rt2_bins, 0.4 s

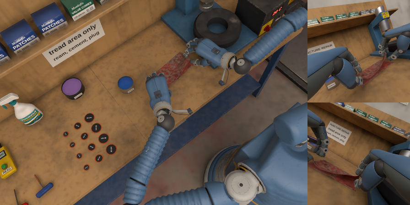R 693 -30 935, 58 18 -79, 79 12 60, 23, tips 27 50 198, 37 99 200, 7 99 200, -22 100 194. L 657 197 934, 46 -36 -81, -81 20 -55, 22, tips 26 -51 198, 37 -99 200, 7 -99 199, -22 -100 194. Camera 55 566 2170, 40 -19 -90, -60 -80 -9

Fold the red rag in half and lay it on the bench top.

0 115 117 159 127 138 128 200 128 124 128 128 132 128 128 132 128 128 132 128 112 139 159 130 138 129 199 128 133 128 128 124 128 128 124 128 128 124 128
